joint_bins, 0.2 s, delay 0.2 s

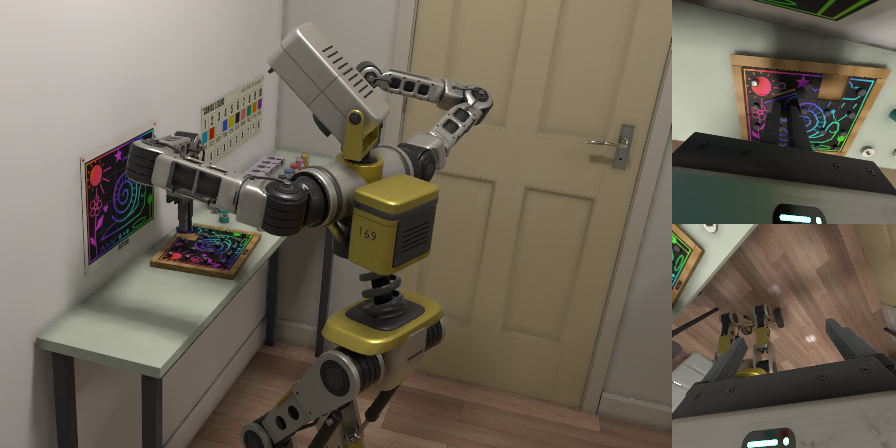R joints -4 107 34 130 -57 100 -131, 269 -300 257, 0 0 -100, 0 -100 0, 110. L joints 99 26 -105 87 -81 80 -99, 486 103 87, -1 0 -100, 37 -93 -1, 11. Torso joints 352. Base. Camera -942 1292 904, 57 -72 -39, -76 -65 9

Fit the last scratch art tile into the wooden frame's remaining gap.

128 128 128 128 128 128 128 255 119 108 129 96 127 128 92 1 128 128 128 128
